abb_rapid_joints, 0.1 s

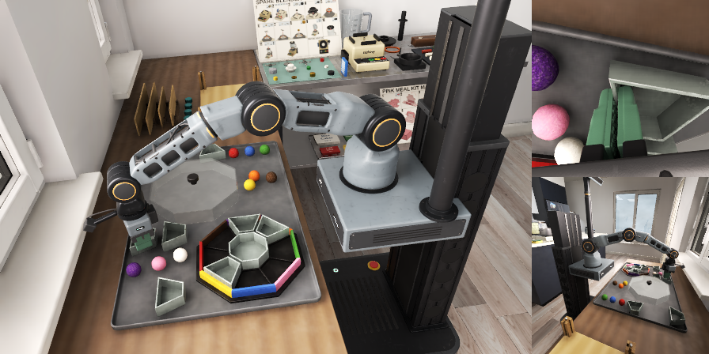R joints -11 65 51 0 64 -12, 666 116 36, 0 0 -100, 38 -92 0, 2. Torso joints 434. Base. Camera 419 869 753, -7 -80 -59, -99 12 -5
MoveAbsJ [-10.8,64.9,50.9,-0.2,64.2,-11.6], vmax, fine, tool0;
g_MoveTo 2.4;
Set_torso [433.7];
Set_base [0.0,0.0,0.0];

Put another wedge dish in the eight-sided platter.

MoveAbsJ [-10.9,64.0,51.1,-0.2,64.8,-11.6], vmax, fine, tool0;
g_MoveTo 0.3;
